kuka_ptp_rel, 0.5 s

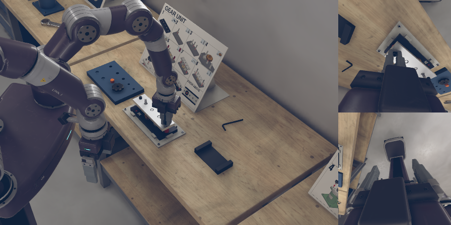R joints -36 -5 27 119 0 39 36, 285 -26 337, 0 0 -100, 0 -100 0, 94. L joints 40 45 38 82 -1 15 -139, 349 436 78, 0 0 -100, -99 17 0, 12. Torso joints 885. Base. Camera 659 -737 1256, -18 71 -68, 97 25 0

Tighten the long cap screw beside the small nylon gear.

R: PTP_REL {A1 -0.19, A2 0.06, A3 -0.02, A4 -0.07, A5 -0.06, A6 0.05, A7 0.23}
L: PTP_REL {A1 0.02, A2 0.03, A3 0.03, A4 0.00, A5 0.03, A6 -0.28, A7 -23.56}
L: GRIP(21.6)
